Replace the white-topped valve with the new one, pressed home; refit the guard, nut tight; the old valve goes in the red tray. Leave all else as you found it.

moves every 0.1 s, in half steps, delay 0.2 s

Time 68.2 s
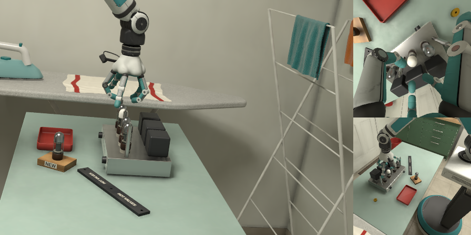C517 R472610636500600500598500519047t500469633i613464629m518526633r482525633l387463629e409485586

R499544498
R499542498
R499534498
R498522496
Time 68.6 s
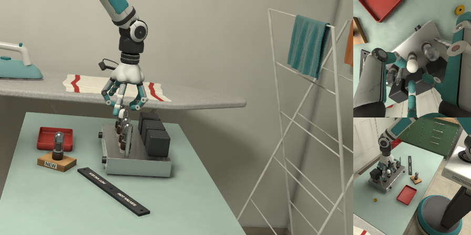C517 R472617636500600500598500518047t500469633i613464629m518526633r482525633l387463629e411488588

R498514496
R497506499
hold
hold
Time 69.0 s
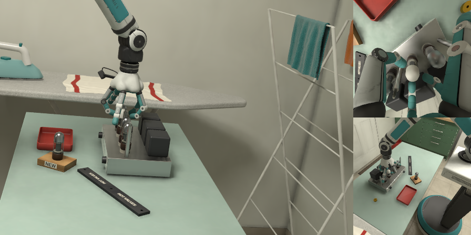C517 R472623636500600500598500518047t500469633i613464629m518526633r482525633l387463629e413491589

hold
Rt500502500m498497500r502497500
Rt500504500m497496500r503496500
Rm497496500r503496500
Rm497496500r503496500
Rt500504500m497496500r503496500
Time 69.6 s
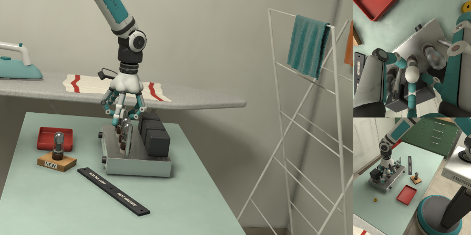C517 R472624636500600501598500518042t500471633i613464629m517524633r483523633l387463629e413491590

Rt500506500m497496500r503496500
Rm497496500r503496500
Rt500505500m497496500r503496500
R498498496t500505500m500499500r500499500
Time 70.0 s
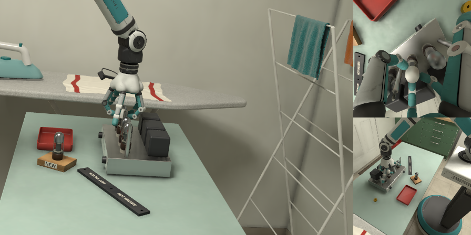C517 R472624636500600501598500518031t500476633i613464629m514519633r487518633l387463629e413491590

Rt500503497i499500500m498497497r502497497l501500501
Rt500508492i497501503m494492493r506492493l505501504
Rt500513488i494502505m490487489r509488489l506502505
Rt500514489i494502505m490487489r509488490l506502505
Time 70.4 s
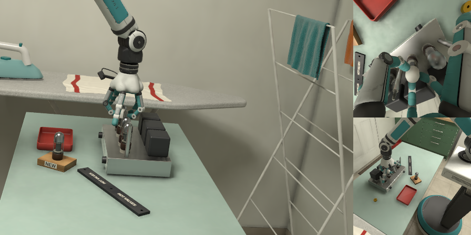C517 R472624636500600501598500518026t500479633i612464630m513517633r488517633l387463629e413491590

Rt500515489i494502505r509488490l506502505
Ri494502505l506502505
Ri494502505l506502504
Ri494502504l506502504
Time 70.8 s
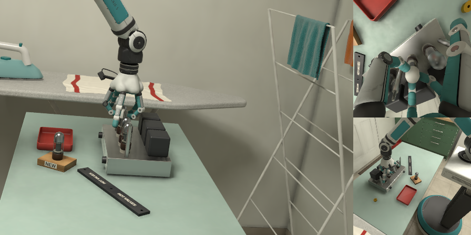C517 R472624636500600501598500518024t500480632i605466636m512517632r488516632l395466635e413491590

R499492498m490487489l506502504
R499486498l507502504
R499480498i496501503l507502504
R497478497i494501503l507502504
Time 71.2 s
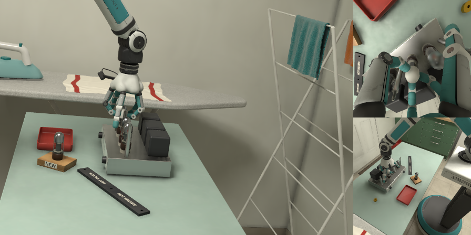C517 R472624636500600500598500518024t500480632i599468641m512517633r488516632l402468640e413491590

R497478499i496501502l505502503
R499474498i500500499
R497468497500498500500i498501501
R489464496500496500500
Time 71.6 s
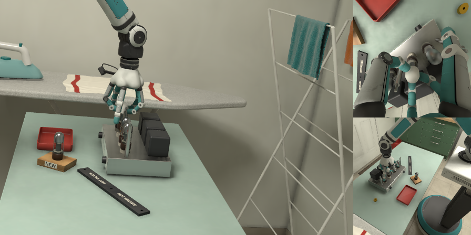C517 R472619636500600501598500518024t500480632i594469643m512517632r488516632l410470645e412489589

R475468498499488503500i495501502
R453480499499474503500
R437494498497456508500
R430504496492440517500
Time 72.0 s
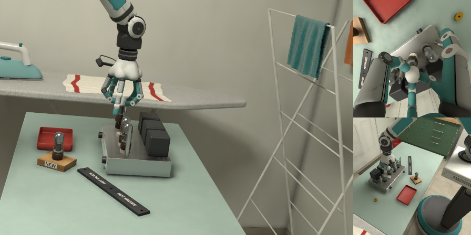C517 R469613636499600500597501525024t500480632i590470645m512517632r488516632l410471645e409485587

R431512498486432522500
R434518499480432524500
R435522501472436526500
R437524502468438526500
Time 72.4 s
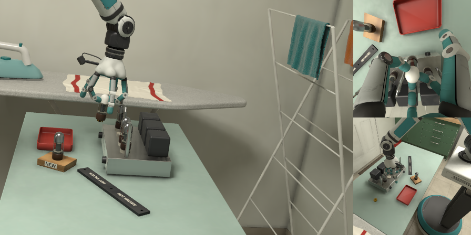C517 R454615636489599490575515564024t500480632i589470645m512517632r488516632l410471645e405484589

R437526502464438523500
R436526500462438517500
R436526500459438512500
R436526500457438506500
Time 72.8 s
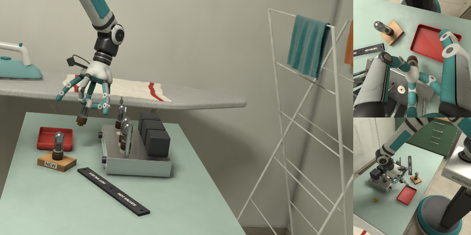C517 R440620636483590459534544583024t500480632i589470645m512517632r488516632l411471645e404493601

R435528501461442502500
R434530499471452498500
R441526496481466498500
R454518497490482498500
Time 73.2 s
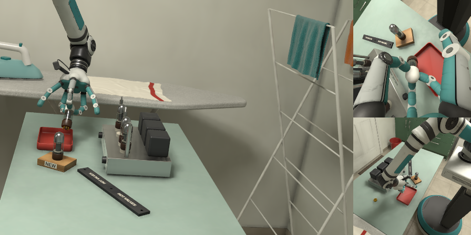C517 R427626637504573432495568573024t500480632i589470645m512517632r488516632l411471645e395504616

R472510497
hold
hold
hold
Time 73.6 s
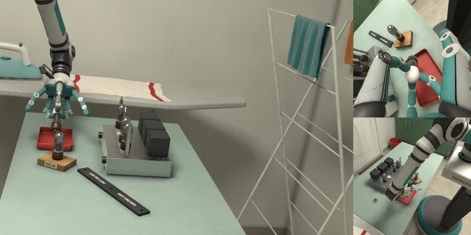C517 R419630636513568428488573567024t500480632i589470645m512517632r488516632l411471645e388508621

R500510500
R500524500
R499536498
R499540498
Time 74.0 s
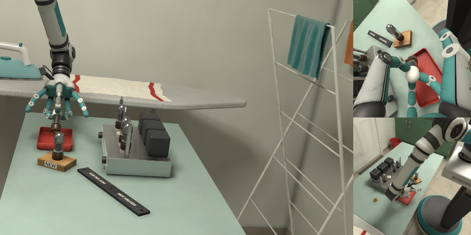C517 R420631636513568428488573567024t500480632i589470645m512517632r488516632l411471645e388508621

R499532498
R499520498
R499512498
R499508498
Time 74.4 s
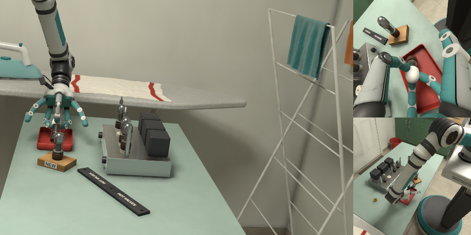C517 R420639636513568428488573567024t500480632i589470645m512517632r488516632l411471645e389515624

R499504498t500514489i500501500r510489490
hold
hold
Rt500511492m492490492r508491493
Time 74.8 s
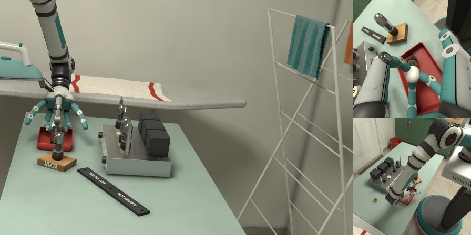C517 R420641637513568428488573567024t500480632i589471645m512517632r489516632l411471645e389517624

Rt500504498m497496498r503497498
Rt500499500m500500501r499500500
Rm500501500
Rt500499499m500501499r500501499
Rm501501499r500501499
Rt500497499m502502499r499503499
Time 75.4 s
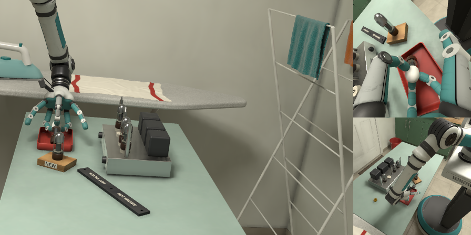C517 R420641637513568428488573567027t500478633i589471645m513517634r487517633l411471645e389516624

Rt500493500i508497496m504506499r496506500l492498496
Rt500490501i515495491m506508500r494508501l487496492
Rt500490505i516495490m506509504r493509504l483494489
Rt500490508i514495490m506509508r493509508
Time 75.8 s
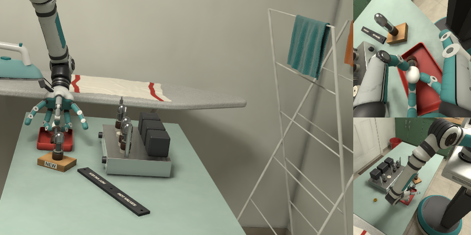C517 R420641636513568428488573567034t500475632i591471644m515520632r486520632l409470645e389516624

Rt500491510i510497492m505506509r495507509l490497492
Ri506498495m504505507r496505507l494498495
Ri504499497
Rl497499497
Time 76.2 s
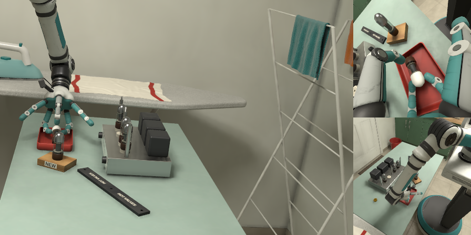C517 R420641636513568428488573567061t500461640i609465632m522531640r478531640l391465633e389516624

hold
hold
hold
hold
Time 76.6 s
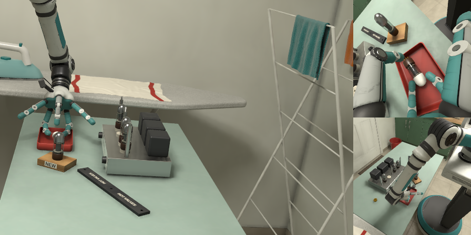C517 R420641636513568428488573567067t500459644i613464629m524534643r476533643l388464630e389516624

hold
R498486496t500503496m498497496r502497496
R498470496t500506492m497495494r503496494
R499450498503502501500t500507492m497496494r503496494
R499438498505506502500t500504495m497496494r503497494
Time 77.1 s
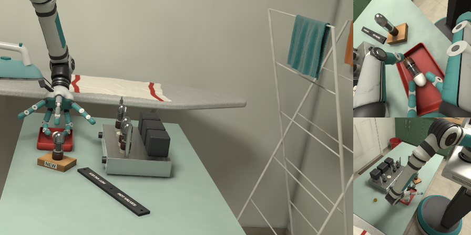C517 R420640636513568428488573567065t500460643i613464629m524533642r476532642l388463629e389516624

R503438488512514501500m497496495r503496495
R506446475521524502500t500501499
R511458456534536502500t500501498
R517468440544546500500t500502499
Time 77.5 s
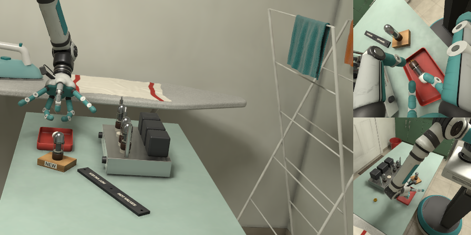C517 R420629636509572431491570571051t500467635i613464629m520527634r481527634l388463629e389505619

R519476430548550496500t500504499i498500502m497496497r503496497l503501503
R518484428550552490500t500501500i500499500m500500499r500500499l499500500
R517488426549552487500t500500499i500500499m501501500r499501500
R516492425545552482500i501500499m501502501
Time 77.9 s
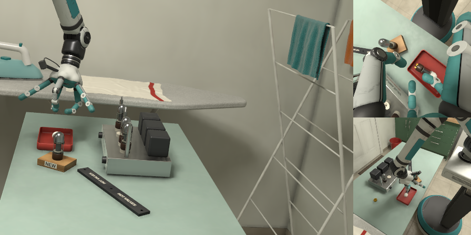C517 R423622625492589456517545588045t500469633i612464630m518525632r482524632l388464630e394485601

R516494420537556481500i502500498r499501501
R517496417530558480500i502499498
R517498422519548485500i503499497
R515498432507534492500
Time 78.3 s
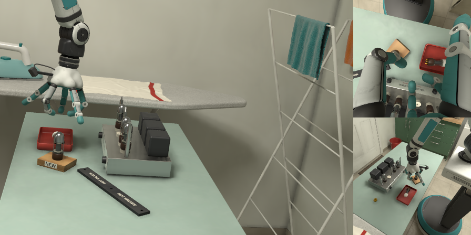C517 R426621609493599491556511582046t500469632i611464631m518525632r482525632l388464630e393471579

R512498449501520497500
R508498465
R503498483
R499500494500500500500
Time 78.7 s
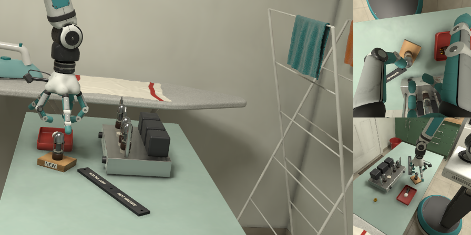C517 R430621595500600501577500564047t500469632i611464631m518525632r481525632l388464630e392467569

hold
R498498496
R498500496
R498510496
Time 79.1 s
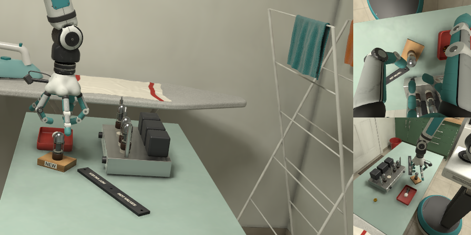C517 R430621593500600501577500563047t500469632i611464631m518525632r481525632l388464630e392467568

R498522496
R499536498499500498500
R499546498
R499544498
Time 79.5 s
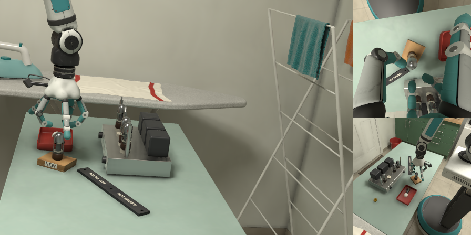C517 R430625593500600501577500563047t500469632i611464631m518525632r481525632l388464630e395469570

R499536498500500500500
R498526496
R498516496
R499508498
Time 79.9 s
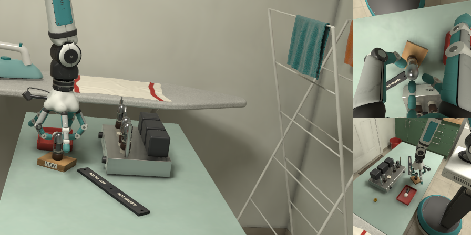C517 R430634593500600500577500563047t500469632i611464631m518525632r481525632l388464630e402474575

hold
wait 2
Rt500502500i502499498m498497500r502497500
Rt500504500m498496500r503496500
Rm497496500r503496500
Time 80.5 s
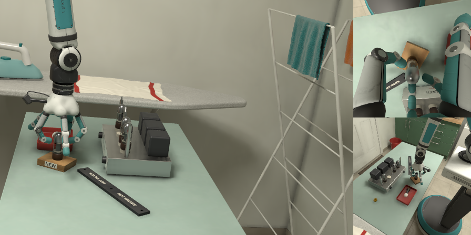C517 R431636593500600500577500563047t500469632i611464631m518525632r481525632l388464630e404476576

Ri501500499m497496500r503496500
Rt500503500m497496500r503496500
Rt500505500m497496500r503496500
Rm497496500r503496500
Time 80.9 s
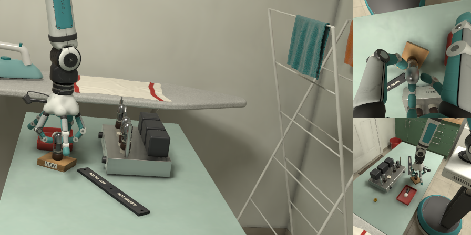C517 R431636593500600500577500563037t500473632i612463630m515521632r484521633l388464630e404476576

Rt500504500m497496500r503496500
Rt500504500m497496500r503496500
Rt500502498m498498498r502498498
Rt500510493i499500501m494492493r506492493l502500501
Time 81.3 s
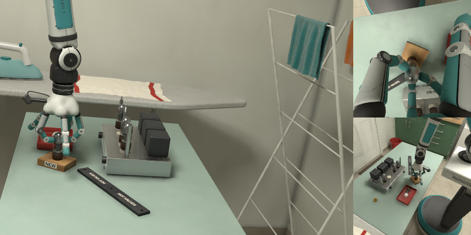C517 R431636593500600500577500563027t500477632i611464631m512517633r488517633l388464630e404476576

Rt500516487i496501503m490487487r510487487l505501504
Rt500518486i493502506m490486487r511486487l507502506
Rt500518486i494502505m489485487r511485487l505502504
Ri494502505l504501503
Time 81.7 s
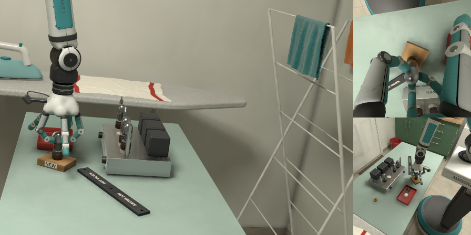C517 R430636593500600500577500563024t500479631i609464632m511516632r489515632l392465634e404476576

Ri495502504l503501502
hold
R498494496
R498486496
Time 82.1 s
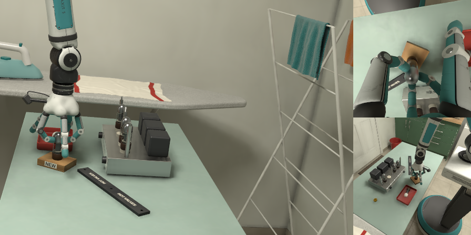C517 R430636593500600500577500563024t500479632i603466638m511516632r489516632l400467640e404476576

R497476499
R497470499
R501464502
R509456511500502500500
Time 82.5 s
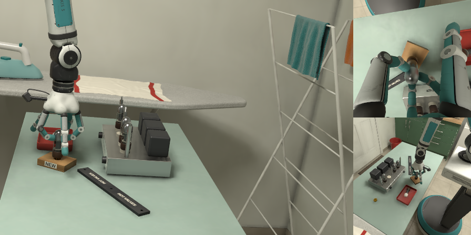C517 R430633593500600500577500563024t500479632i601468640m511516632r489515632l403468642e402474575

R521452526500506500500
R534448542500512500500
R545444554500518500500
R550442561500522500500
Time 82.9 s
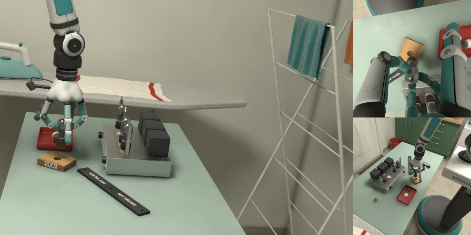C517 R433625596500600500579500562024t500479632i601468640m511516632r489515632l403468642e396470572

R553444564500524500500
R557448567500524500500
R559456568500524500500
R564466568502524499500
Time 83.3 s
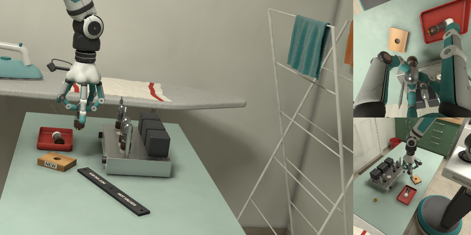C517 R444613609500600500587500549024t500479632i601468640m511516632r489515632l403468642e394469572

R568482568502524499500
R570498567500524500500
R568512562500522500500
R558522551502516499500
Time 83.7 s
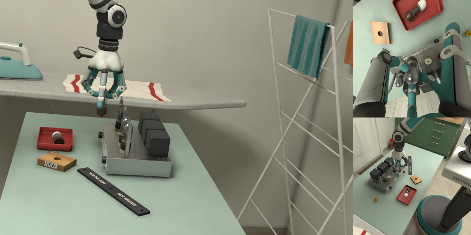C517 R458606624500600500595500532024t500479632i601468640m511516632r489515632l403468642e399474578

R540532535502510499500
R521542517502506499500
R507544506
R500538500
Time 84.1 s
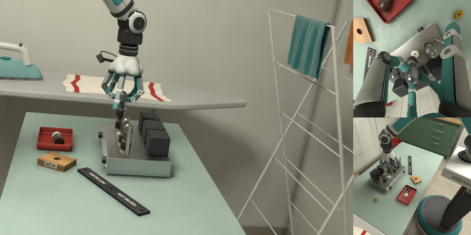C517 R471611635500600499598501520024t500479632i601468640m511516632r489515632l403468642e408484586

R497524499
hold
hold
hold
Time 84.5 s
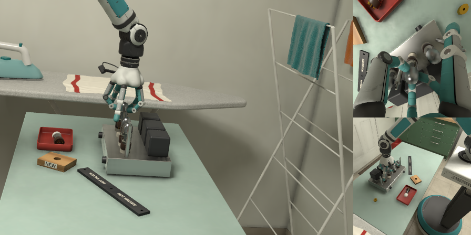C517 R472619636500600499598501518024t500479632i601468640m511516632r489515632l403468642e412489589

R499500498502502499500
R499504498
R499508498
R499508498
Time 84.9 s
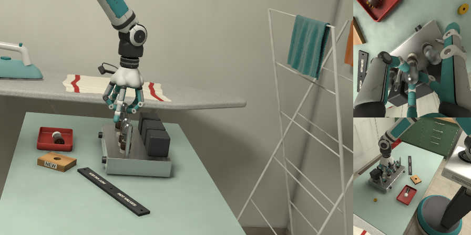C517 R472620636500600500598500518024t500479632i601468640m511516632r489515632l403468642e412489589

R499508498
R499508498
R499508498
R499506498
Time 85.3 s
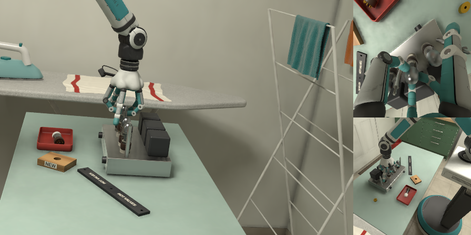C517 R472622636500600500598500518024t500479632i601468640m511516632r489515632l403468642e413490589

R498504496
hold
hold
R497498499
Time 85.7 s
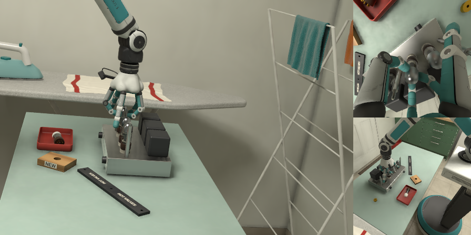C517 R472624636500600500598500518024t500479632i601468640m511516632r489515632l403468642e413492590

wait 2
R498504496
R498510496
R499512498
R497516497
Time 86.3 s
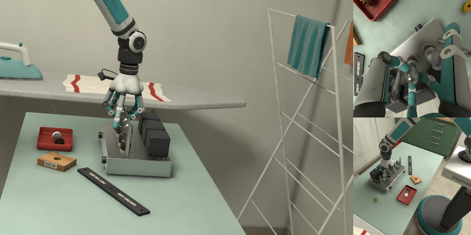C517 R472625636500600500598500518024t500479631i601468640m511516632r489516632l403468642e414492590

R497520497
R497524497
R497526497
R497528497
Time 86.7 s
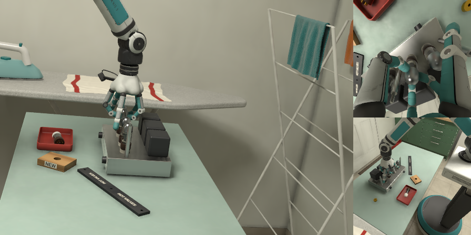C517 R473625637501600501598499518024t500479631i601468640m511515632r489515631l403468642e414493590

R497530497
R496532495
hold
R496528495
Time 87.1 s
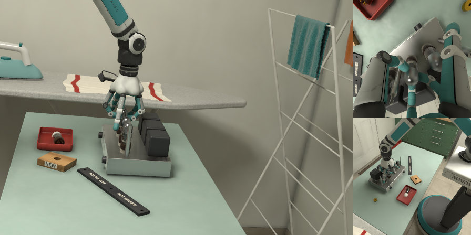C517 R473626637501600501598499518024t500478631i601468640m511515630r488515630l403468642e414493591

R496522495
R496518495
R496512495
R496506495
hold
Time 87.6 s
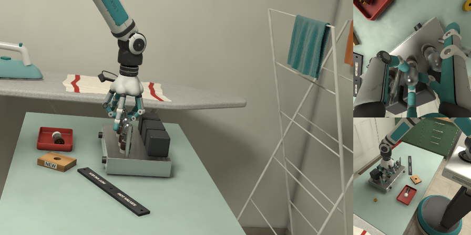C517 R473626637501600501598499518024t500478631i601468640m511515630r488515630l403468642e414493591

hold
R496498495
R496492495
R497492497
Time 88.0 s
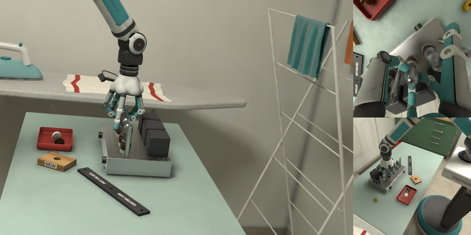C517 R473626637501600500598499518024t500478631i601468640m511515631r488515631l403468642e414493590

hold
R497494497
R497494497
Ri499500501m489485486r511484486l498500499
hold
R498496496
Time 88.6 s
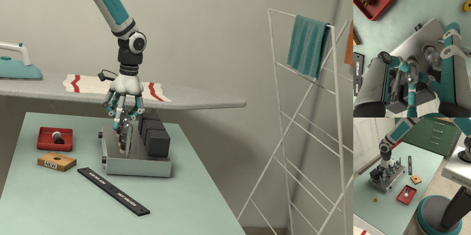C517 R472625636500600500598500518023t500479632i601468640m511515632r489515632l402468642e414492590

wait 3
R497498497t500516488m490487488r510486488
Rt500507496m496494496r504494496
Rt500499500m500499500r500499500
Rm500501500r500501500
Rm500501500r499501500
Rt500499499m500501499
Rt500498499m501501499r499501499
